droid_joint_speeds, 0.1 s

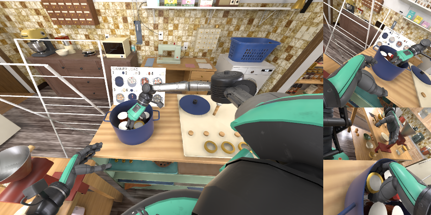R joints 76 44 -95 81 120 -60 -82, 468 -131 105, 4 2 -100, -22 97 1, 65, tips 16 5 124, 25 85 125, 6 84 125, -10 43 56, -22 42 51. L joints -26 25 -9 134 46 -38 43, 353 56 169, 12 -87 -47, -99 -14 0, 90, tips 15 6 124, 21 -99 125, 4 -100 125, -13 -100 121, -28 -100 105. Torso joints 395. Base. Head -32 42. Camera 77 -43 600, 62 -39 -68, -52 -85 1

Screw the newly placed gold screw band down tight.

[0.00, 0.00, 0.00, 0.01, 0.00, 0.00, 0.01, 0.30, 0.000, 0.000, 0.000, 0.000, 0.000, 0.000, 0.000, 0.000, 0.000, 0.000, 0.000, 0.000, 0.000, 0.000, 0.000, -0.01, 0.00, 0.00, 0.00, 0.01, 0.01, 0.00, 0.06, 0.000, 0.000, 0.000, 0.000, 0.000, 0.000, 0.000, 0.000, 0.000, 0.000, 0.000, 0.000, 0.000, 0.000, 0.000, 0.000, 0.000, 0.000, 0.00, 0.00, 0.00]
